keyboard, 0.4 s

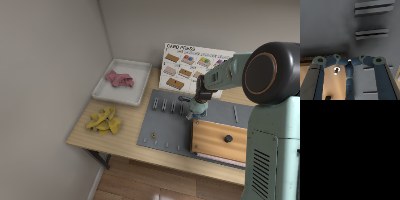R 240 666 409, 0 100 0, 75 0 66, 10, tips 0 -14 133, 11 6 133, -11 6 133. Base. Camera 738, 0 79 61, 100 0 0

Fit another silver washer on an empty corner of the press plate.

> a9 r25 s103 x10
